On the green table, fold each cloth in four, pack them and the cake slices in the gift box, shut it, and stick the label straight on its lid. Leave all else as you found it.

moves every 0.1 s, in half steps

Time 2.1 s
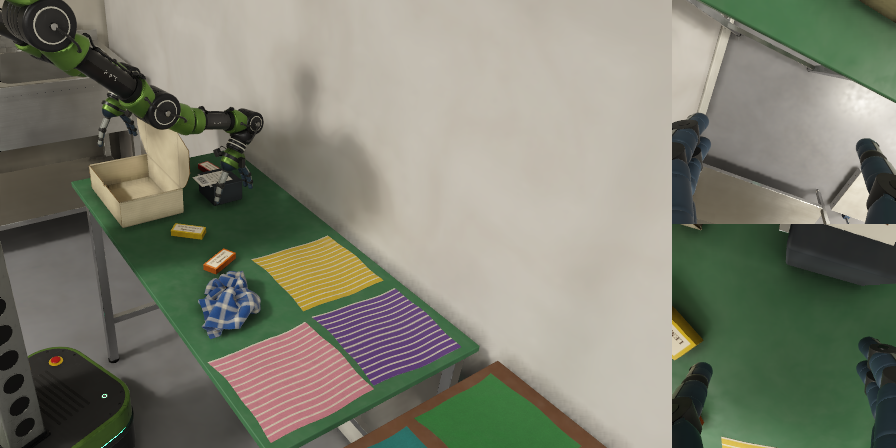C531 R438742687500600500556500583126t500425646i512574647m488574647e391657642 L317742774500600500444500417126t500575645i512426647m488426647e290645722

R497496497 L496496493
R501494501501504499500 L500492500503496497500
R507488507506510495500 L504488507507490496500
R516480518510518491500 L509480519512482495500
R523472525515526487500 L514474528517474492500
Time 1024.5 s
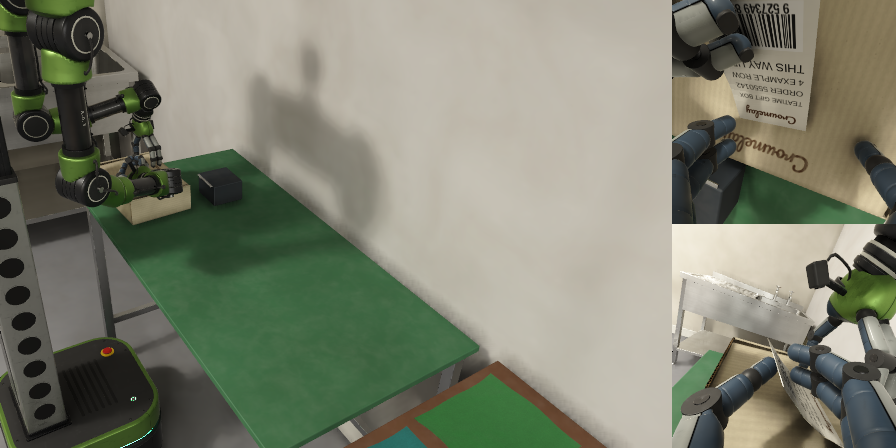C531 R351730699448500586577455546009t500486645i512512646m488512646e359689587 L360737721516596478430527566104t500570641i512449646m488449647e290689677

L488494519507508502500t500483504
R500498500 L488496519507508505500t500487503
R503500500501500499500 L489496518507510505500t500493501
L491496517510512505500
L491496514510512505500
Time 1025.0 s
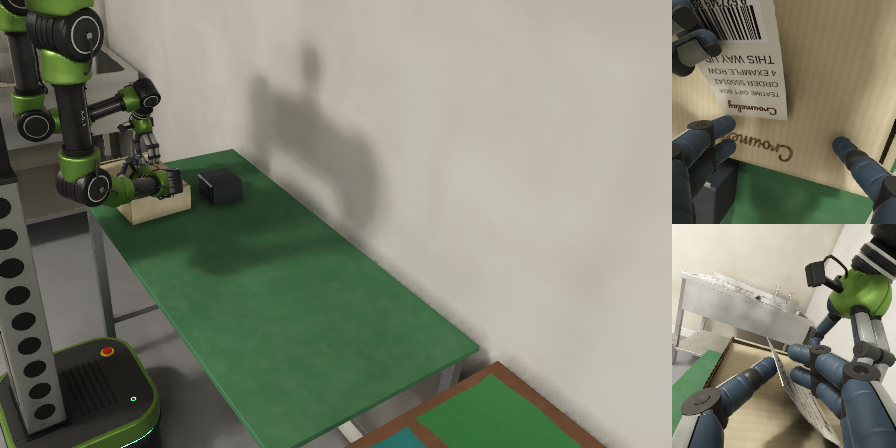C531 R352730699448500586576455546009t500486645i512512646m488512646e359689588 L358736725512598482434522572086t500552645i512449646m488449647e291689677

R500498500500500497500 L491496511510512505500
R500498500 L492496510510512505500
L492498510510514505500
R501500501501500499500 L492498510510514505500
L494498508511514503500
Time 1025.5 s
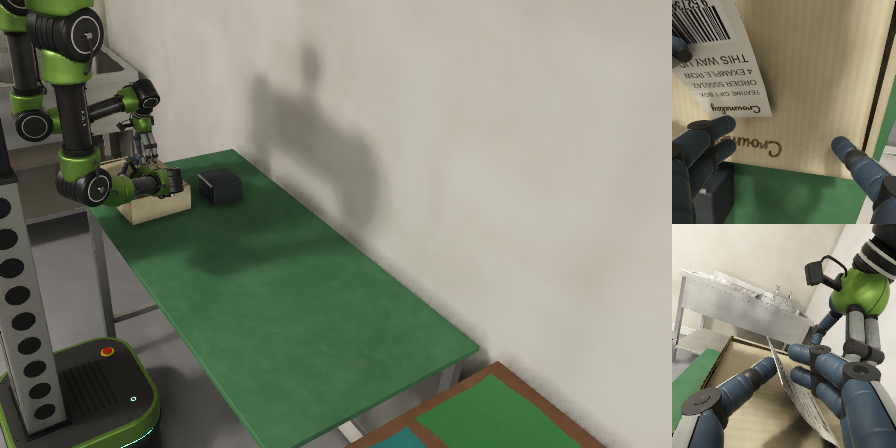C531 R352730699448500586576454546009t500486645i512512646m488512646e359689588 L357736727508599487440515579086t500552645i512449646m488449647e290689676

R501500501503500497500 L493498507511512503500
R503498500 L494498505510512505500
L496498504510512505500
L496498501510512505500
R501500501501500499500 L497500500510514505500
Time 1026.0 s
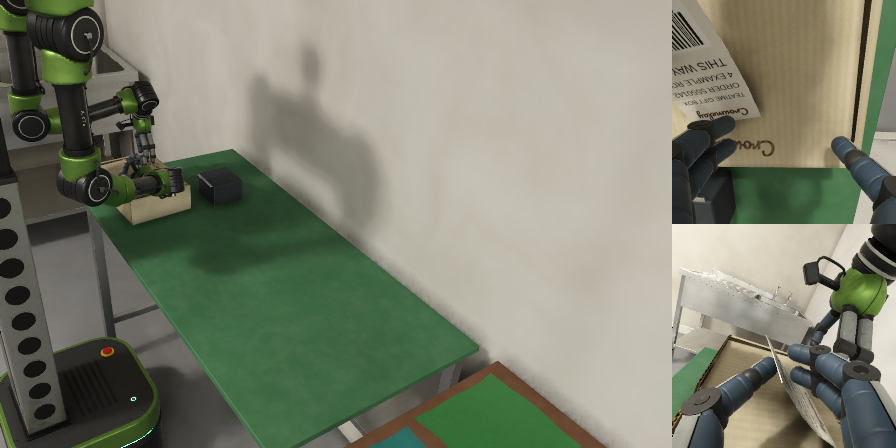C531 R353730700448500585575452545009t500486645i512512646m488512646e359689588 L356735729503600495448506585086t500552645i512449646m488449647e288689676

R501500501 L499502499510514505500
R503500503502500496500 L500504497510514505500
L502506496510512505500
R503500500 L502506493508510503500
L502504493507508502500
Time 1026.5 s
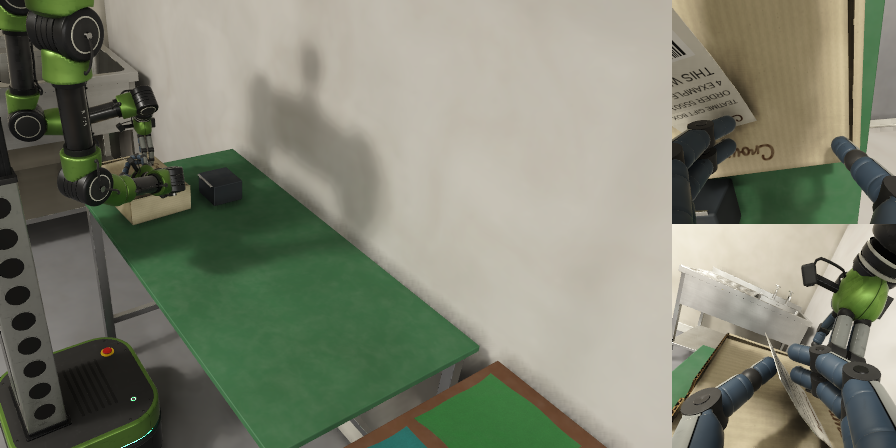C531 R353730700448500585574451545009t500486645i512512646m488512646e359689589 L356736729499600501457498590086t500552645i512449646m488449647e286689675

R500502500
hold
L499500499
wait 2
R499498499
L497498500
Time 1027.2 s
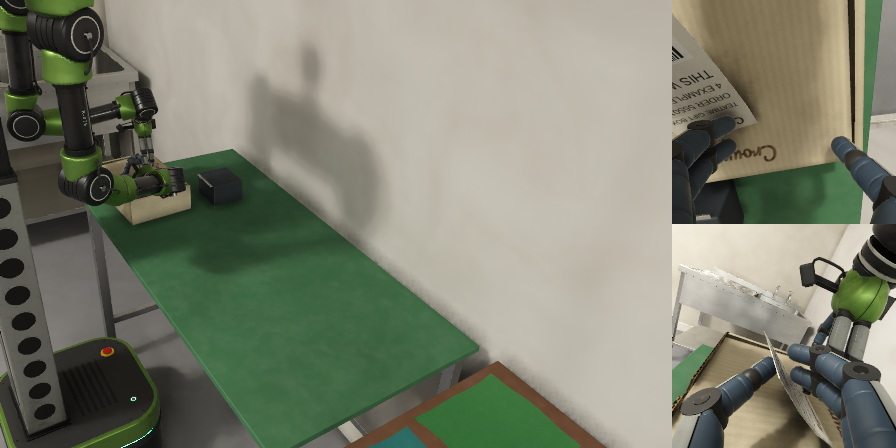C531 R354730701448500585574451545009t500486645i512512646m488512646e359689589 L356737729499600503459497591086t500552645i512449646m488449647e286689675

R497498500 L496498501
R496500501 L493498504
R494500503 L491496505
R496500504 L491496505
R496498504 L491496505501498501500
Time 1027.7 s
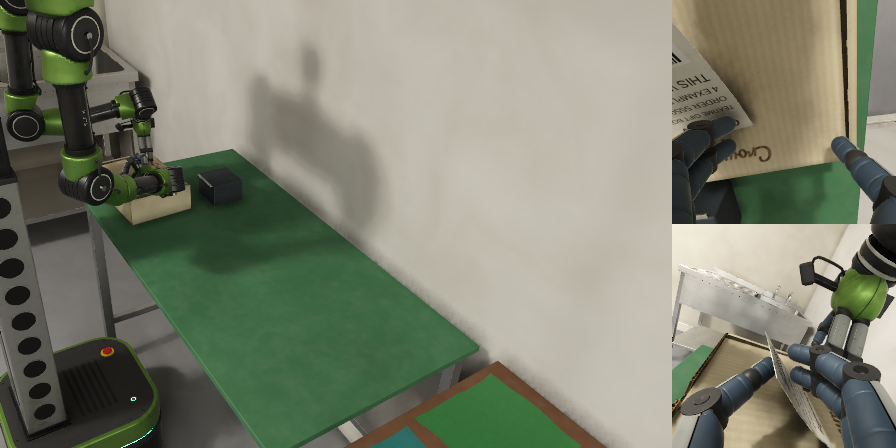C531 R353730701448500585574451545009t500486645i512512646m488512646e360689590 L355736730499600503458497591086t500552645i512449646m488449647e285689675

R494498503 L493496504
R494498503 L493496504
R493498504 L493496504
L493496504
R494500503 L493496504
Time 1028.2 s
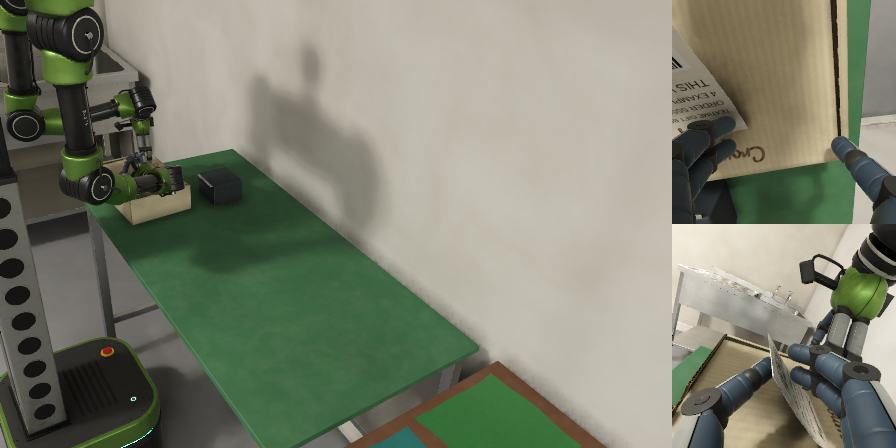C531 R352730702448500586574450545009t500486645i512512646m488512646e360689590 L353736731498600503458496591086t500552645i512449646m488449647e285689675

hold
hold
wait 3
L497500497
L499502496
L497504494
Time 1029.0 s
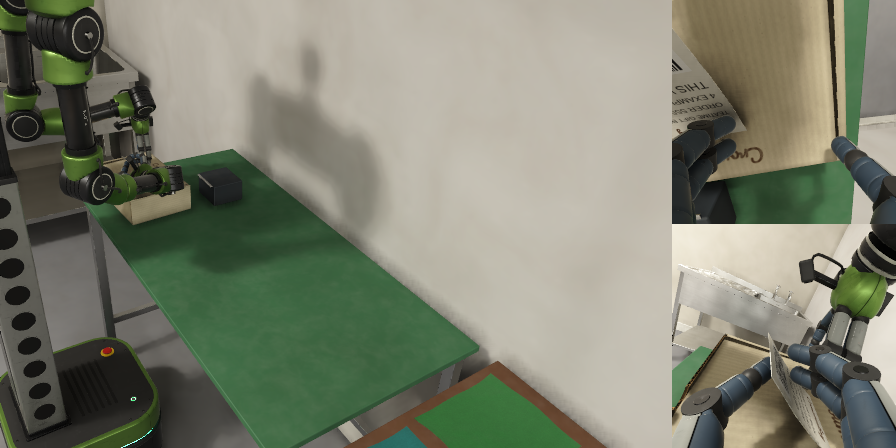C531 R352730703448500585574450545009t500486645i512512646m488512646e360689590 L353736731498600503458496591086t500552645i512449646m488449647e285689674

R500500500 L497506494
L497506494
R501500501 L499506496
L499506496
R503500500 L499508496
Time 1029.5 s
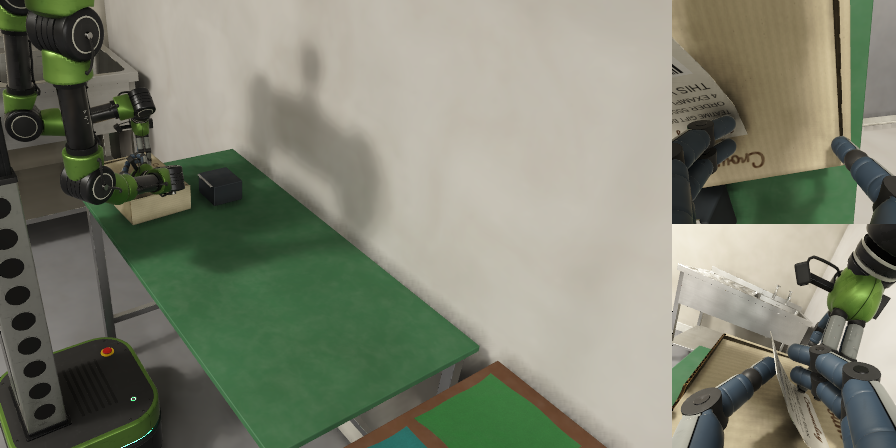C531 R352731703448500585574451545009t500486645i512512646m488512646e360689591 L353738731498600503458496591086t500552645i512449646m488449647e284689674

R503500500 L497508497
R503500500 L499506499
R501500501 L499504499
L499504499
hold
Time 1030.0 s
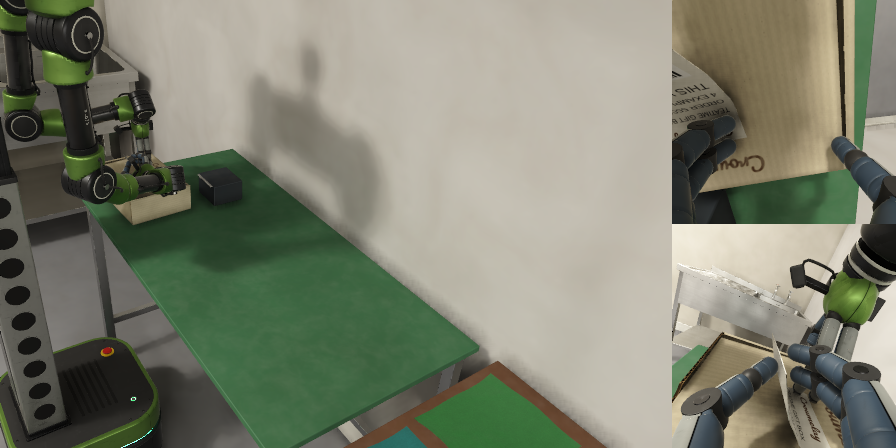C531 R353731704448500585574451545009t500486645i512512646m488512646e361689592 L353739731498600503458496591086t500552645i512449646m488449647e284689674

hold
hold
hold
hold
L499502499
L499504499
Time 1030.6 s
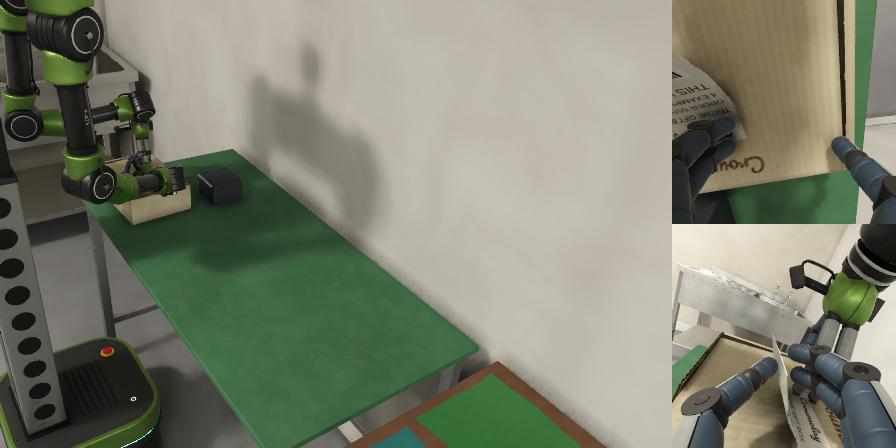C531 R353731704448500585574451545009t500486645i512512646m488512646e361689592 L353739731498600503458496591086t500552645i512449646m488449647e284689674

L499506499
L499508499
L499508499
L499510499
L499508499
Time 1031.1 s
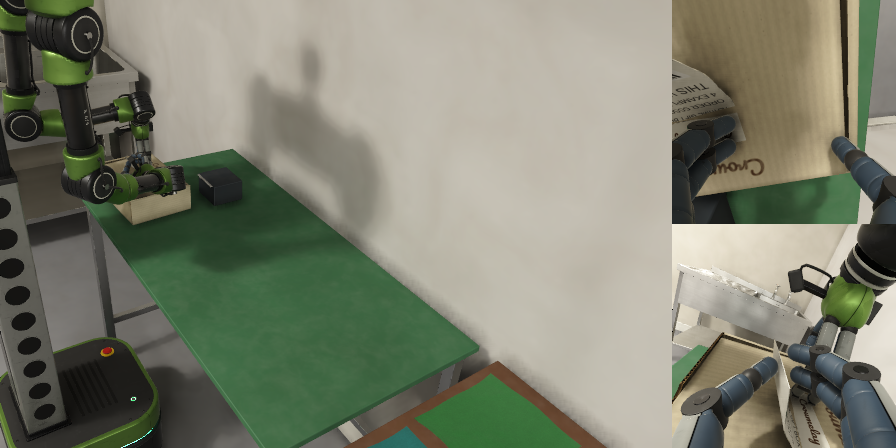C531 R353731703448500585574450545009t500486645i512512646m488512646e361689592 L353740731499600503458497591086t500552645i512449646m488449646e284689674

L499506499
hold
Lm500500501
hold
hold
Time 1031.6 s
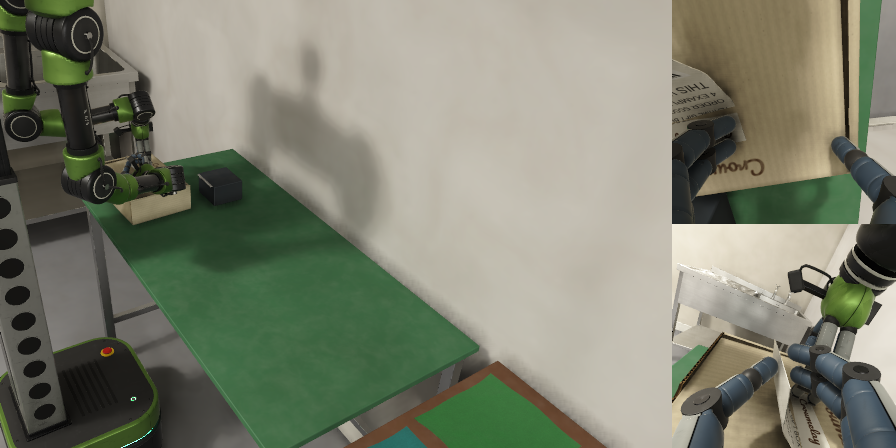C531 R353731704448500585574450545009t500486645i512512646m488512646e361689592 L353740731499600503458497591086t500552645i512449646m488449646e284689674

hold
hold
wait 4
R497500497
R496500496
R492500494
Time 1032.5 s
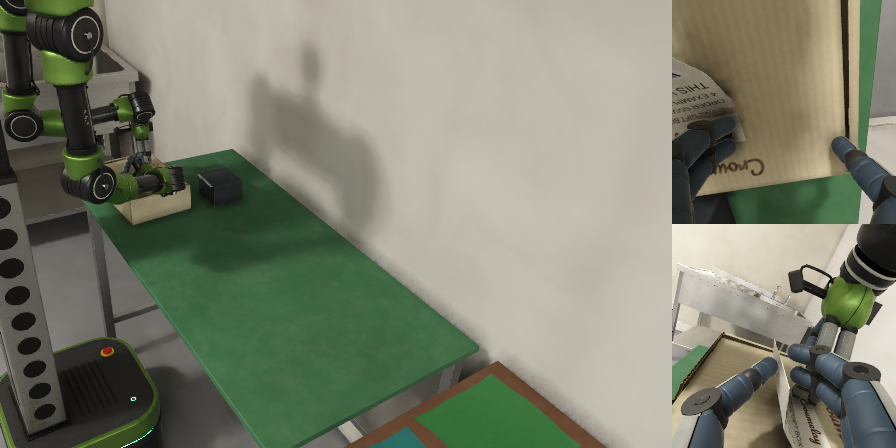C531 R353731703448500585574450545009t500486645i512512646m488512646e361689591 L353740731499600503458497591086t500552645i512449646m488449646e284689674

R490498492
R489498491
R491498490
R491498490 Lm500500502
R489498491
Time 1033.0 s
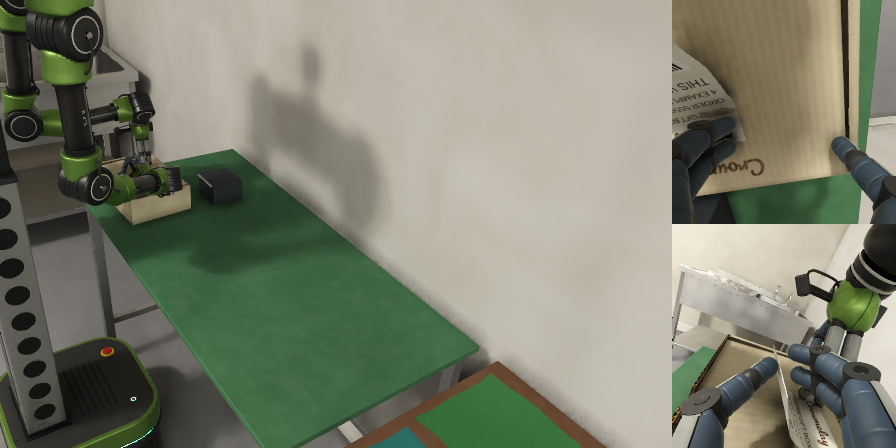C531 R351731702448500585574450545009t500486645i512512646m488512646e359689589 L353740731499600503458497591086t500552645i512449646m488449646e284689674

R489498491
R489498491 L499508499m500500501
R491496490
R491496490 L499506499
R489496491
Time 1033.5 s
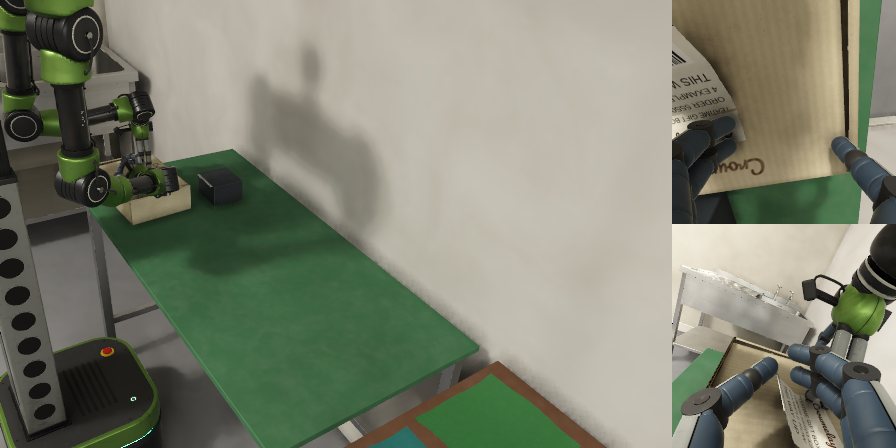C531 R349730700448500586574450545009t500486645i512512646m488512646e358689587 L353740731500600502458498591085t500552645i512449646m488450647e284689674

R489496491
R489494491
R491494490 Lm500501500
R492496491 Lm500500499
R493498493
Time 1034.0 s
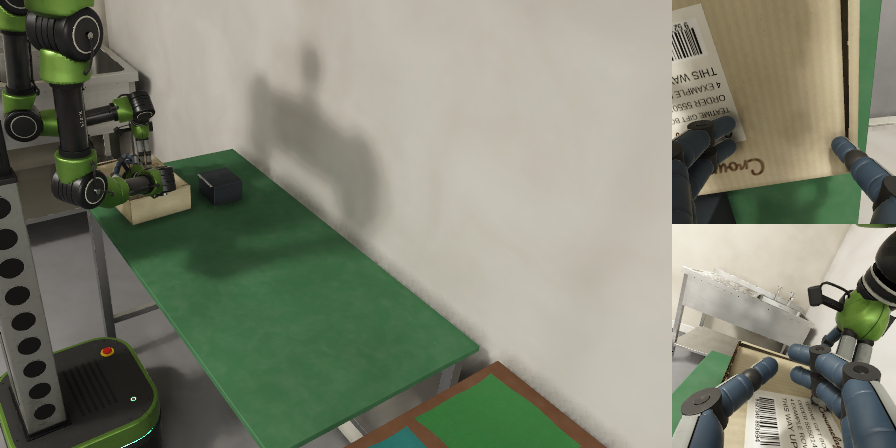C531 R347729698448500586574451545009t500486645i512512646m488512646e357689584 L353740731499600502458497591085t500552645i512449646m488450647e284689674

hold
L499506499m500500501
hold
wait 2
R506494495496502501500t500504500i500496500m500495500
R510490488490504501500
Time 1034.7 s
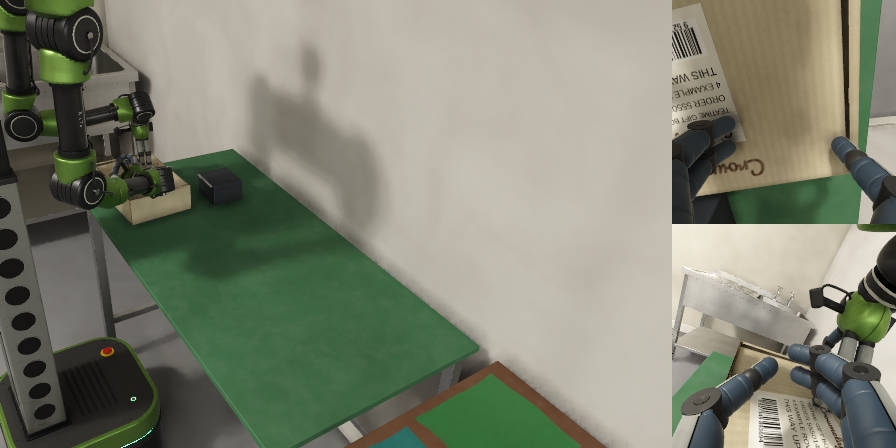C531 R346729697448500586574451545009t500486645i512512646m488512646e357689583 L353740731499600503458497591086t500552645i512449646m488449646e284689674

R519486480481506503500t500504500i500496500
R527484473474508505500t500504500i500496500m500495500
R534486469471510504500t500504500i500496500m500496500 Lm500500502
R538486471470512506500t500504500i500496500
R539490472470512506500t500504498i500497498m500496498
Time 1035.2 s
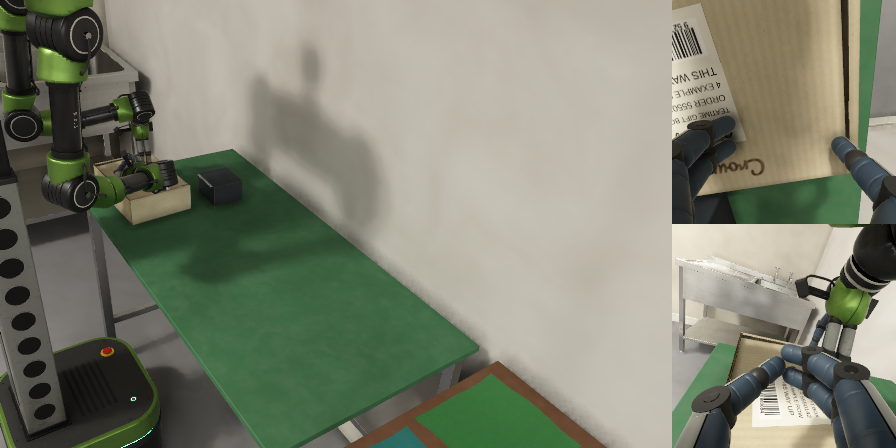C531 R352726692453514587579461548000t500493645i512505646m488505647e354688578 L353740731499600503458497591085t500552645i512449646m488450647e284689674

R541492474470512506500t500511495i500491496m500491496 Lm500500501
R542494475470512506500t500517490i500486493m500485493
R544496476470512506500t500511494i500491496m500490496
R546500479470512506500t500504498i500497499m500496498
R550506481470510506500t500499501i500501501m500500501
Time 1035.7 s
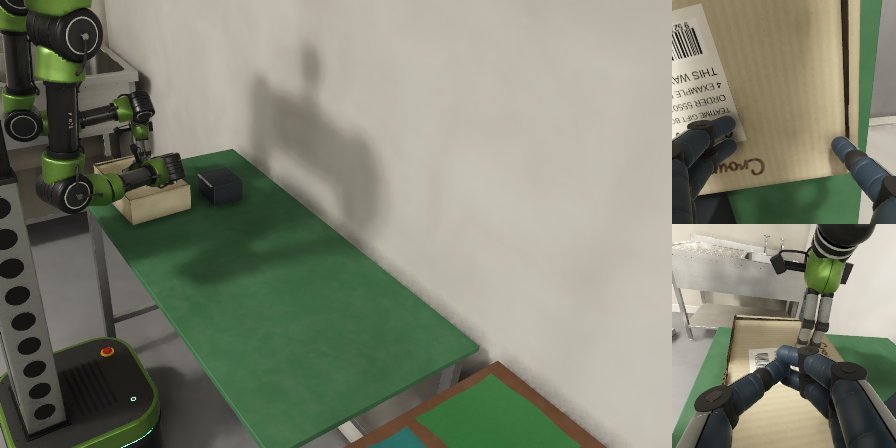C531 R362726687460532586584476548000t500496643i512502645m488502645e351688577 L353740730500600502458498591085t500552645i512449646m488450647e284689674

R555508483471510504500t500499501m500501500
R556510484471510504500
R554512485471510504500
R554514488471510504500m500499500
R549516491470510506500 Lm500499500
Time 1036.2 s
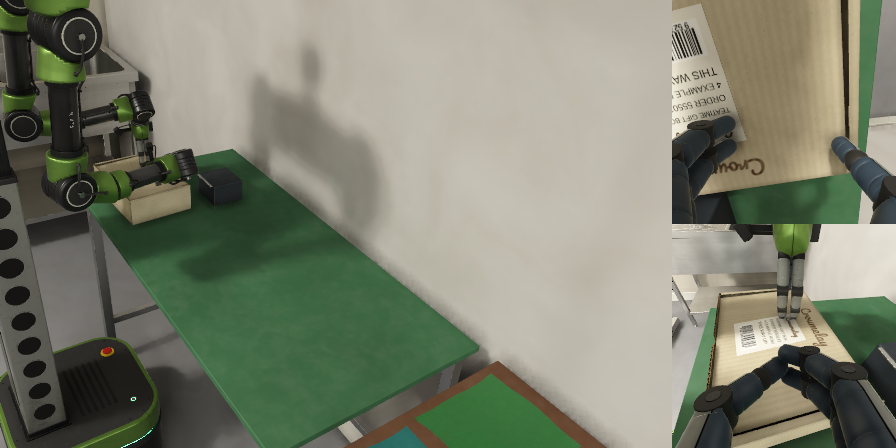C531 R374728683465548580588489546000t500495644i512504646m488504646e353689582 L353740730500600502458498591085t500552645i512449646m488450647e284689674

R541518492470512506500t500501500m500498500
R529520496474510505500m500498499
R516526496479508503500
R507530499t500502499i500499499
R503528500
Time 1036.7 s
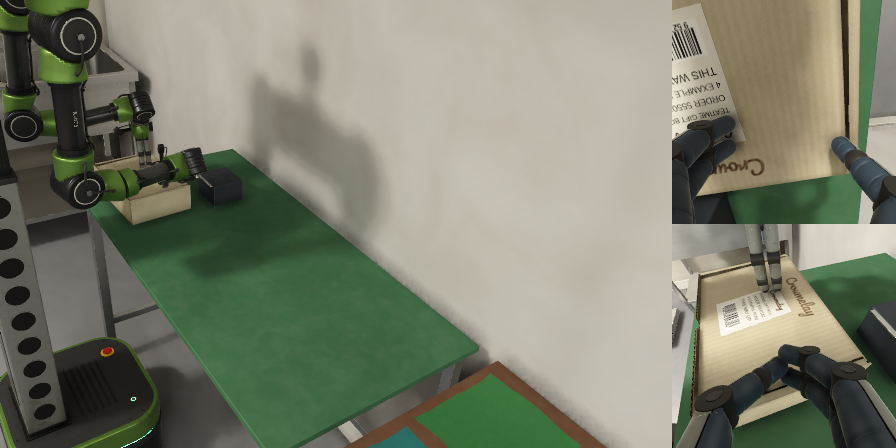C531 R380734682468560573591499541000t500495645i512504646m488503646e356689586 L353740731499600502458497591086t500552645i512449646m488449646e284689674

R500520500497502500500
Ri500499500
hold
hold
hold
R499502499
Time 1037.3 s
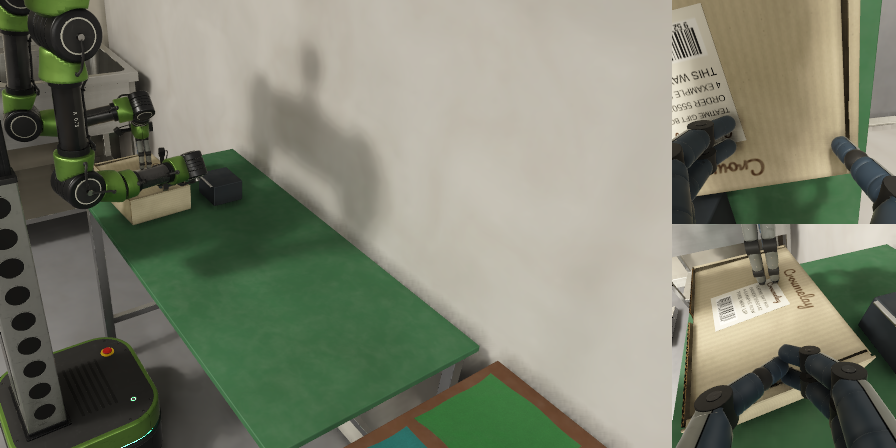C531 R380736682468561572592500540000t500495644i512504646m488503646e356689586 L353740731499600503458497591086t500552645i512449646m488449646e284689674

R499504499
R499506499
R500506500
R500508500
R500508500
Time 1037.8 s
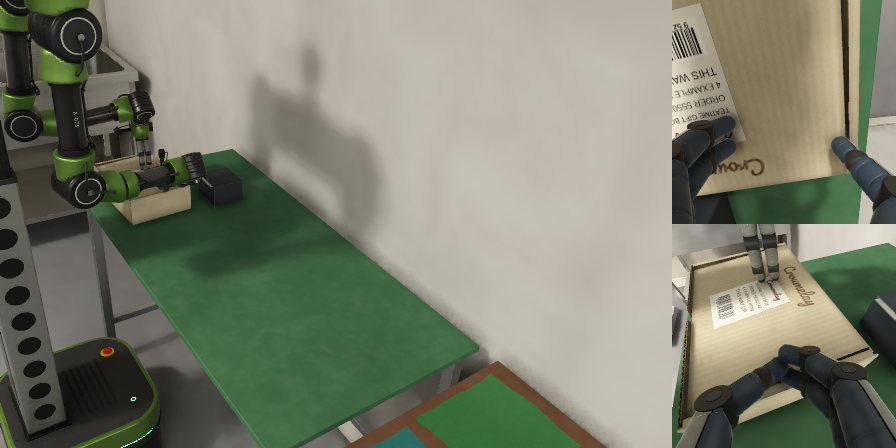C531 R380738682468561572592500540000t500495644i512504646m488503646e356689586 L353740731499600503458497591086t500552645i512449646m488449646e284689674

R500508500
R500508500
R500508500
R499508499
R499508499
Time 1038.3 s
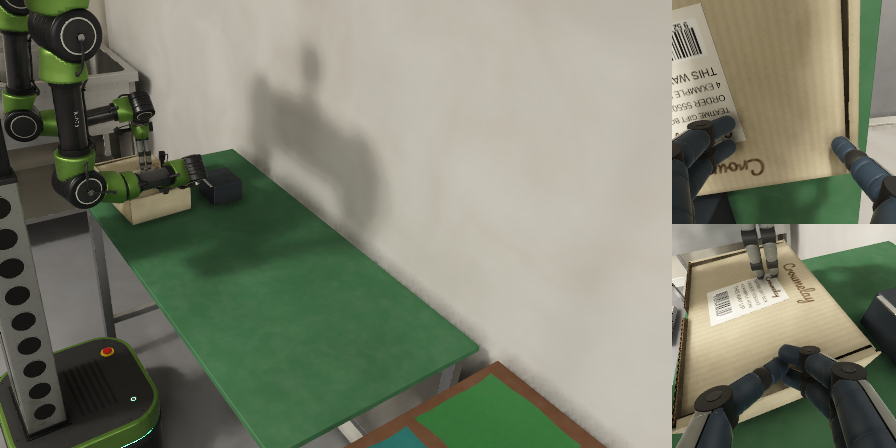C531 R380739682468561573592500540000t500495644i512504646m488503646e356689586 L353740731499600503458497591086t500552645i512449646m488449646e284689674

R499508499
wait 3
R497508497
hold
Lm500500501
hold
Rt500501499
hold
hold
Rt500501500 L497506497
L497504494504500502500
L495504488506500500500
